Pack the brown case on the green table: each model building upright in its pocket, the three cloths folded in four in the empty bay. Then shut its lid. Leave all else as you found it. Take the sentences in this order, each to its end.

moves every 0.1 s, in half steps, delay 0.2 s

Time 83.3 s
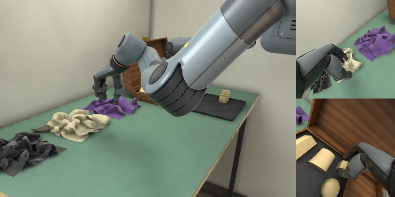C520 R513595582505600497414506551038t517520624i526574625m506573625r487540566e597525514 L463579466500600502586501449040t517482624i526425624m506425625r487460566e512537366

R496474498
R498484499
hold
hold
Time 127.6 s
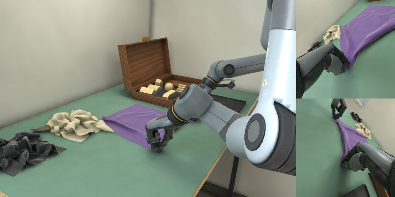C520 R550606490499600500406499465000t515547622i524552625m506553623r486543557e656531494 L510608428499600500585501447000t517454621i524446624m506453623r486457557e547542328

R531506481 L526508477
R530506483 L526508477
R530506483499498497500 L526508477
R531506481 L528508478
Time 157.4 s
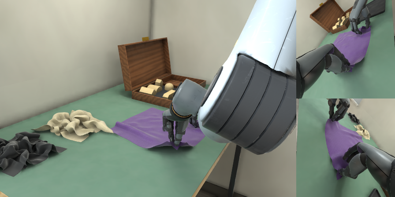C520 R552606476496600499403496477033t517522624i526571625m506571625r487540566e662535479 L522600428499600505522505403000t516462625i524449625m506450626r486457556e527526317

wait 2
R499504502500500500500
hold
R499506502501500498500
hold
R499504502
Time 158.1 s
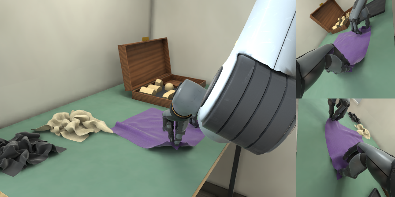C520 R552606476497600499403497478032t517523624i526571625m506571625r487540566e662535478 L522600428499600505522505403000t516462625i524449625m506450626r486457556e527526317

hold
R499504502500500500500
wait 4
R499504502498500499500t499501499
R499506502499500497500
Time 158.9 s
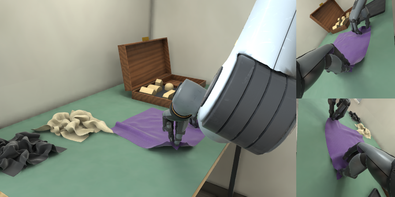C520 R552606476499600500403499478032t517523624i526571625m506571625r487540566e661536478 L522600428499600505522505403000t516462625i524449625m506450626r486457556e527526317

hold
R499504502501500498500
Rt500501500
Rt501500500
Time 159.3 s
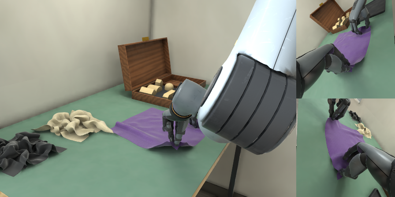C520 R552606476500600499403499478031t516523623i526570624m506571624r487540566e661536479 L522600428499600505522505403000t516462625i524449625m506450626r486457556e527526317

hold
Rt501499500i500501500
hold
Ri500502501
R502504501499500502500t500496501i500505501m500505501
R504504502499500506500i501506501m500506501
R504502502499498513500i501507500
R506502501497494516500i500502500m500502500
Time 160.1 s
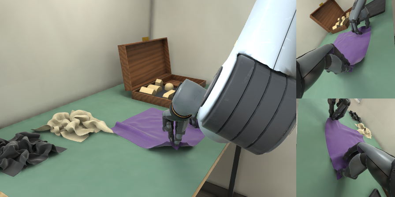C520 R552606476499600499403499477032t517522623i526570625m506571624r487540566e661536479 L522600428499600505522505403000t516462625i524449625m506450626r486457556e527526317

R509504500496486514500t500497500i500499499m500499499
R507508499497476505500t500496500
R504508500499470502500i500498500
R504506500498468499500m500499500
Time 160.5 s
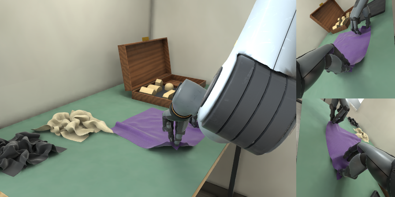C520 R552605475489599497405489472037t517522623i526576625m506576625r487540566e664532482 L522600428499600505522505403000t516462625i524449625m506450626r486457556e527526317

R506506501498468499500t499494501
R506504501500468500500t498493501
R508504502500466500500
R506506501498466499500t497492501
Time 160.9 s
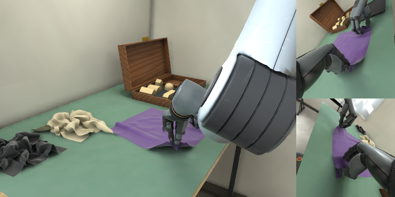C520 R553605474490599494414488451035t519522623i526574625m506574624r487540566e659526499 L522600428499600505522505403000t516462625i524449625m506450626r486457556e527526317

R505506503498468499500
R507504503500470500500
R506504505500474500500t497492501
R503506504498480499500
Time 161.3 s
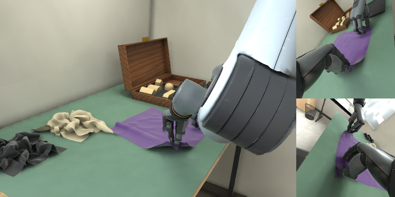C520 R554605473492599492428488432036t518521623i526574625m506574624r487540566e651519511 L522600428499600505522505403000t516462625i524449625m506450626r486457556e527526317

R503506504498486499500t497493500
R503506504
Rt497493500 L499500502
hold
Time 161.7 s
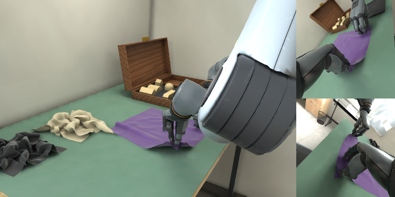C520 R554605472493599490439488421038t517520624i526574625m506574624r487540566e646517515 L522600428499600505522505403000t516462625i524449625m506450626r486457556e527526317

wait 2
R497506501
R496506498t497493501
R496504498
R496504498
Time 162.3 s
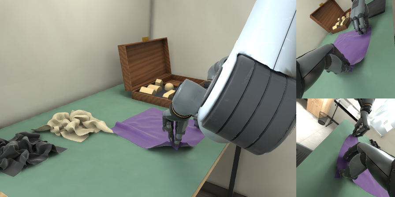C520 R554605472493599490440488421039t517519623i526574625m506574624r487540566e646518515 L522600428499600505522505403000t516462625i524449625m506450626r486457556e526526317

R495506497
R495506497t498498500
R495504497t498500500
R495504497t498501500
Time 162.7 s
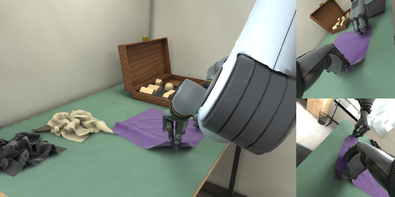C520 R554605471494599491440489421043t516515624i526574625m506574624r487540566e646518514 L522600428499600505522505403000t516462625i524449625m506450626r486457556e526526317

Rt500505499i500498500m500499500
Rt500512498i500496499m500497499r500500498
Rt501517497i499494499m500495499r500500497
Rt501515498i500494499m500495499
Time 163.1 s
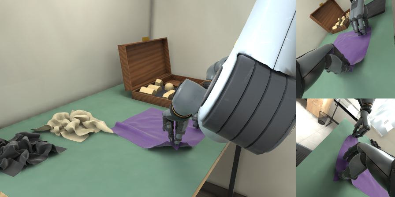C520 R553605471494599491439489421044t517513624i526573625m506574624r487540566e645519514 L522600428499600505522505403000t516462625i524449625m506450626r486457556e526526317

Rt501507499r500500497
Rt500501500m500498500r500500497
Rt500498501
Rt500497501r500501498
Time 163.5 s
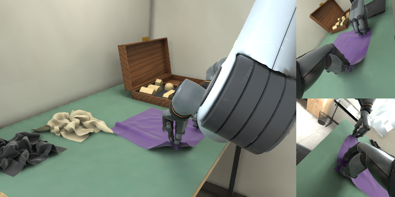C520 R553606471493599490440488421022t518529622i525567624m506568623r487540563e645519514 L522600428499600505522505403000t516462625i524449625m506450626r486457556e526526317

R500498500t500496501i500501501m500501501
R500494500t500491501i501508501m500507501r500500502
R500490500t499485501i501515501m500514501r500499505
R500484500t499485500i501515500m500515500r500500506
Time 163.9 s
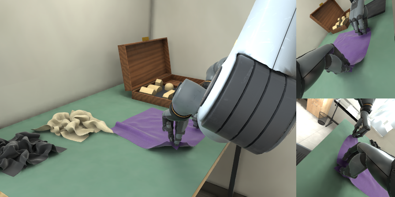C520 R553605470493599490440488421026t517526623i525567624m506568624r487541560e645519514 L522600428499600505522505403000t516462625i524449625m506450626r486457556e526526317

R502484496m500510500r500500504
R501488494503498499500t500495500
R501490489504496497500
R501492485504496497500
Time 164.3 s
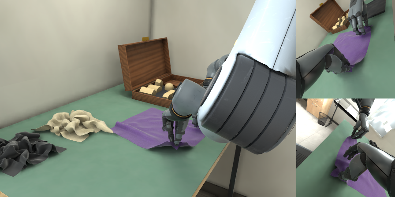C520 R553602470493599491440488421057t516510623i527583625m506584624r487541566e646518515 L522600428499600505522505403000t516462625i524449625m506450626r486457556e527526317

R501496485504496497500
R501496483504494497500
R501496485504494497500
R499498488
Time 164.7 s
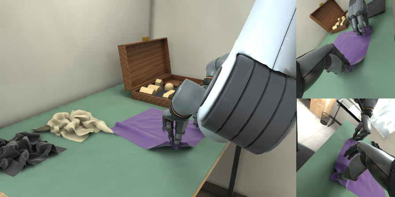C520 R553601467495600493442492419058t516509624i527584625m506584624r487541567e645518514 L522600428499600505522505403000t516462625i524449625m506450626r486457556e527526317

R501498494503498499500
hold
R501500498500500500500
hold
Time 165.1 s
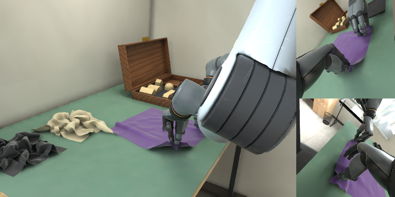C520 R553600465497600495444494417058t516509624i527584625m506584624r487541567e645520514 L522600428499600505522505403000t516462625i524449625m506450626r486457556e527526317

R500500500
R501500503t500506500i500495500m500495500
R505502504
R507502508503500499500i500495500m500495500
R511502510t500504500i500499500m500499500
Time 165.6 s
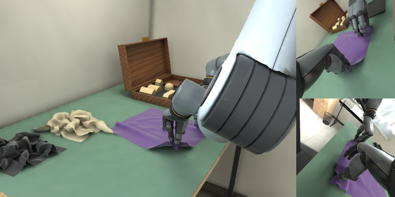C520 R553600465497600495444494417057t517510624i527583625m506583624r487541567e645520514 L522600428499600505522505403000t516462625i524449625m506450626r486457556e527526317

R513504510503502499500t501510499i500495500m500496499r500500498
R513508510504502497500t500501500i500499500m500499500r500499500
R507510508t500498500r500500501
R503514504i500502500r500500501
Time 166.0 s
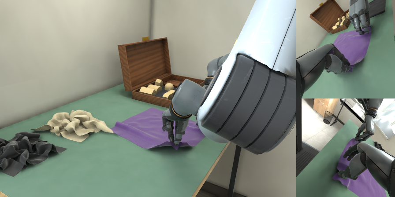C520 R555601467497600497444496417044t517517624i526578625m506579624r487541566e646518514 L522600428499600505522505403000t516462625i524449625m506450626r486457556e527526317

R500516500
R500514500
R500508500
hold
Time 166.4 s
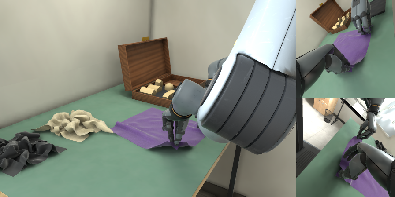C520 R557604468498600498443497418046t517516624i526578625m506578624r487540567e646519514 L522600428499600505522505403000t516462625i524449625m506450626r486457556e527526317

hold
hold
R500502500
hold
R500502500
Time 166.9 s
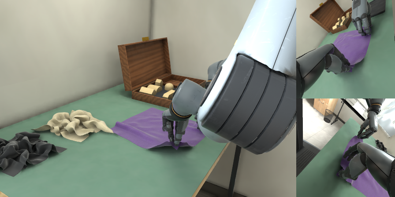C520 R557605468498600498444497418046t517516624i526578625m506578624r487540567e646519514 L522600428499600505522505403000t516462625i524449625m506450626r486457556e527526317

R500504500
hold
R500502500
R500502500
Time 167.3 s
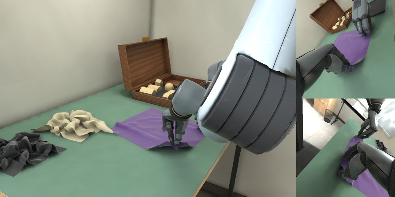C520 R557606468498600498444497418046t517516624i526578625m506578624r487540567e646519514 L522600428499600505522505403000t516462625i524449625m506450626r486457556e527526317

R500504500
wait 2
Rt500506500i500495500m500495500
hold
Ri500495500m500495500
Ri500495500m500495500
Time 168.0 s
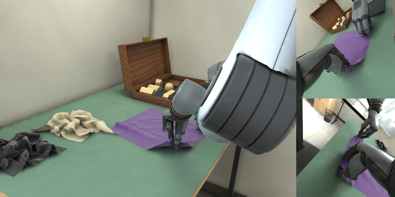C520 R556606468499600498443498418045t517516624i526577625m506577624r487540567e646520513 L522600428499600505522505403000t516462625i524449625m506450626r486457556e527526317

Rt500505500i500495500m500495500
R501502498t500506500i500495500m500495500
Ri500495500m500495500
Rt500507499i500495500m500495500
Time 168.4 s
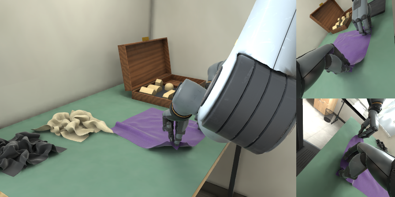C520 R557606468499600498443498418037t517517624i526570625m506570624r487540567e646520513 L522600428499600505522505403000t516462625i524449625m506450626r486457556e526526317

Rt500508499i500495500m500495500
Ri500495500m500495500
Rt500506500i500495500m500495500
Rt500505500i499495500m500495500
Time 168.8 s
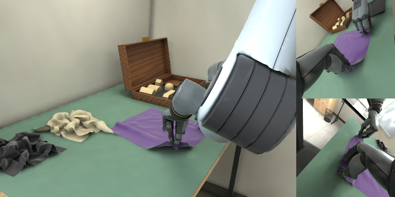C520 R557606469499600498443498418027t516521624i525564625m506564625r487540567e646520513 L522600428499600505522505403000t516462625i524449625m506450626r486457556e526526317

Rt500506500i499494500m500495500
Rt500507500i499494500m500495500
R498502499t501508500i499494500m500495500
Rt501509500i499494500m500495500
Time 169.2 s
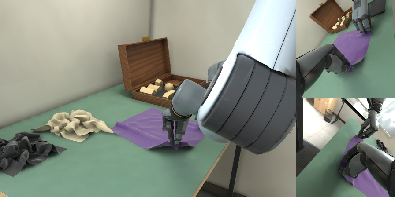C520 R557606468499600498444498418018t516524624i525558625m506558625r487540567e646520513 L522600428499600505522505403000t516462625i524449625m506450626r486457556e527526317

Rt501504499i499493499m500495500
Rt500502499m500495500
Rt500510498m500498499
R501502498t502521494i499493497m500494496r500500498
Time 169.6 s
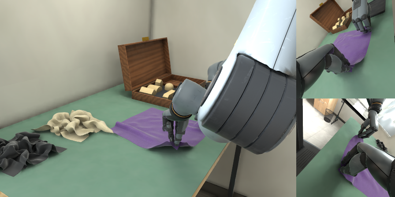C520 R557606469499600498443498418007t517529625i524551625m506552625r487540567e646520514 L522600428499600505522505403000t516462625i524449625m506450626r486457556e527526317

Rt503531489i499488495m500491493r500500497
Rt504530488i499486494m500489494r500500497
Rt504526489m500490494r500500497
R500502500t504525489m500489494r500500497
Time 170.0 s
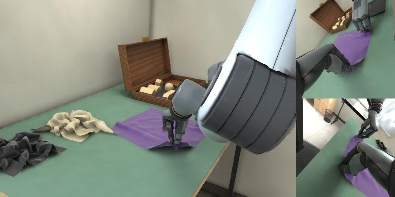C520 R557606468498600498444498418000t516537623i524548624m506548623r487540565e646520513 L522600428499600505522505403000t516462625i524449625m506450626r486457556e527526317

Ri499487494r500500497
R500504500m500489494r500500497
Rr500500497
hold
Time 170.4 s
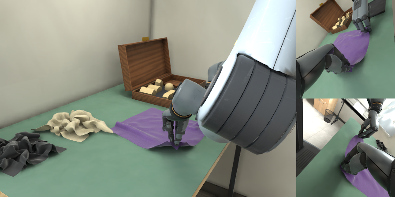C520 R557606468498600498444497418000t516539622i523547624m506548623r487540561e646520513 L522600428499600505522505403000t516462625i524449625m506450626r486457556e527526317

R499502502r500501498
Rm500489494
hold
Rr500501499
hold
R500504500r500501499
hold
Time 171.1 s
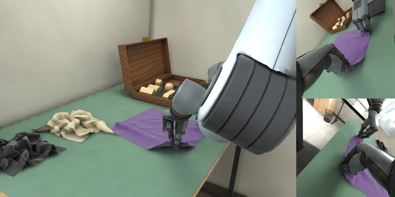C520 R557606468498600498444497418000t516539623i523546624m506548623r486542557e646520513 L522600428499600505522505403000t516462625i524449625m506450626r486457556e527526317

hold
R499502502
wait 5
R500504500
hold
hold
R500498500
R500494500
R499490502t504526489
R500486500
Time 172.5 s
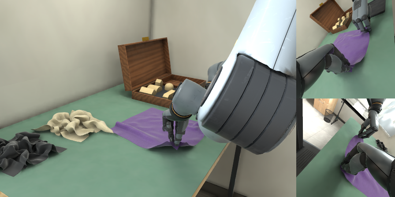C520 R557606468498600498443497418000t516539623i523546624m506548623r486543556e646520513 L522600428499600505522505403000t516462625i524449625m506450626r486457556e527526317

R500484500m500488493
R500482500t504526488
R500482500
R500484500
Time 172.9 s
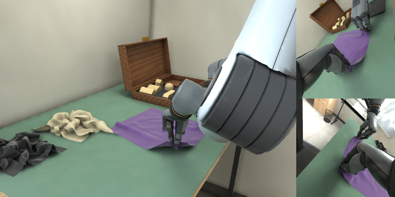C520 R557603468498600498444497418000t516539623i523547624m506548623r486543556e646518514 L522600428499600505522505403000t516462625i524449625m506450626r486457556e527526317

R500486500
R500490500
hold
hold
